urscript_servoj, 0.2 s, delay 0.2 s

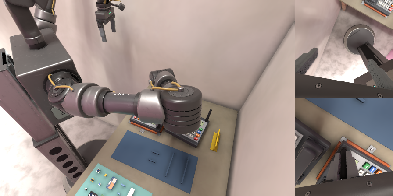R joints 113 56 -125 131 -70 0 88, 389 -362 81, 0 0 -100, -96 28 0, 11. L joints 148 13 -103 112 -66 52 145, 376 70 394, 0 0 -100, -76 -65 0, 110. Torso joints 746. Base. Camera 74 -733 754, 39 58 -71, 82 -57 -1
servoj([1.9712, 0.9755, -2.1804, 2.2913, -1.2233, -0.0062, 1.5275]) # right
rq_move(229) # right
servoj([2.5749, 0.2185, -1.7998, 1.9503, -1.1503, 0.9077, 2.5295]) # left
rq_move(0) # left
set_torso([0.746])
set_base([0.000, 0.000, 0.0000])

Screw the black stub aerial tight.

servoj([1.9874, 0.9703, -2.1971, 2.2917, -1.2118, -0.0008, 2.4840]) # right
rq_move(235) # right
servoj([2.5789, 0.2179, -1.8017, 1.9449, -1.1530, 0.9131, 2.5235]) # left
set_torso([0.744])
set_base([0.000, 0.000, 0.0002])
